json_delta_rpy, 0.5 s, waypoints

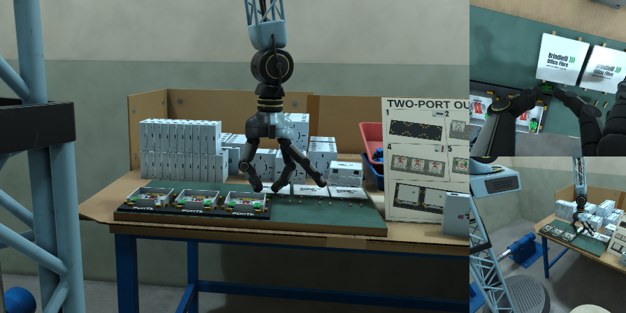R 647 -27 59, 0 1 -100, 50 -87 -1, 19, tips 0 -22 176, 30 125 157, 0 20 178, -30 125 157. Base. Camera -257 -421 339, 86 46 -21, 47 -88 1

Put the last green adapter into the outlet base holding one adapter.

{"arm": {"position": {"x": -0.4, "y": 0.4, "z": -9.8}, "rotation": {"roll": 0.0, "pitch": -0.1, "yaw": 0.0}, "thumb": {"thumb_x": 0.0, "thumb_y": -0.2, "thumb_z": -0.1}, "index": {"index_x": 0.0, "index_y": 0.5, "index_z": -0.1}, "middle": {"middle_x": 0.0, "middle_y": 0.2, "middle_z": 0.0}, "ring": {"ring_x": 0.0, "ring_y": 0.3, "ring_z": 0.1}}}
